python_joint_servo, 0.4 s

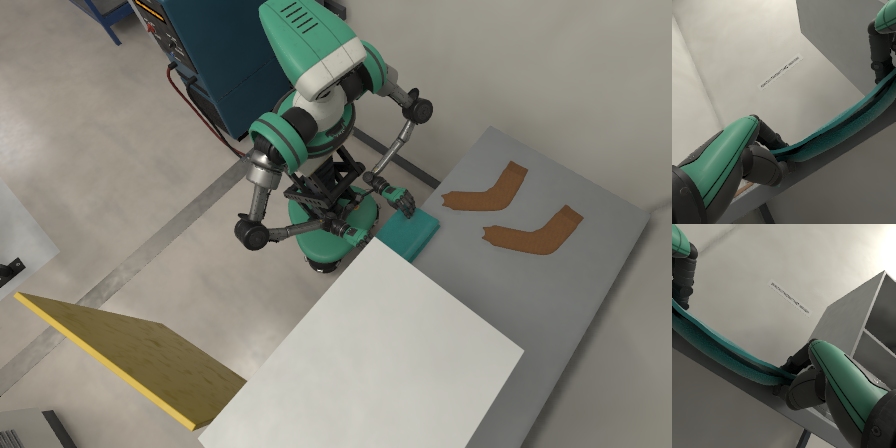R joints 27 56 -83 112 -80 -73 124, 442 -162 814, 88 7 -47, 46 5 89, 4, tips 16 35 125, 22 54 127, 5 53 126, -13 49 123, -27 49 109. L joints 52 32 -110 104 -63 -92 115, 442 29 813, 88 -8 -47, -46 5 -88, 3, tips 16 -35 125, 22 -53 126, 4 -52 126, -13 -49 122, -28 -49 109. Torso joints 248. Base. Camera 636 -535 1993, -30 27 -91, 75 66 -5
right.servo_j([0.477, 0.983, -1.441, 1.954, -1.404, -1.273, 2.156])
right.gripper.move(0.004)
right.move_thumb(0.016, 0.035, 0.125)
right.move_index(0.022, 0.054, 0.127)
right.move_middle(0.005, 0.053, 0.126)
right.move_ring(-0.013, 0.049, 0.123)
right.move_little(-0.027, 0.049, 0.109)
left.servo_j([0.907, 0.555, -1.928, 1.824, -1.102, -1.603, 2.003])
left.gripper.move(0.003)
left.move_thumb(0.016, -0.035, 0.125)
left.move_index(0.022, -0.053, 0.126)
left.move_middle(0.004, -0.052, 0.126)
left.move_ring(-0.013, -0.049, 0.122)
left.move_little(-0.028, -0.049, 0.109)
torso.move(0.248)
base.move(0.000, 0.000, 0.000)

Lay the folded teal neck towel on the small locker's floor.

right.servo_j([0.487, 1.029, -1.418, 2.038, -1.325, -1.234, 2.104])
right.gripper.move(0.001)
right.move_thumb(0.022, 0.080, 0.097)
right.move_index(0.018, 0.025, 0.112)
right.move_middle(0.005, 0.038, 0.118)
right.move_ring(-0.013, 0.048, 0.122)
right.move_little(-0.027, 0.050, 0.109)
left.servo_j([0.931, 0.594, -1.903, 1.911, -1.045, -1.575, 1.951])
left.gripper.move(0.000)
left.move_thumb(0.022, -0.080, 0.098)
left.move_index(0.018, -0.023, 0.110)
left.move_middle(0.005, -0.036, 0.117)
left.move_ring(-0.013, -0.047, 0.122)
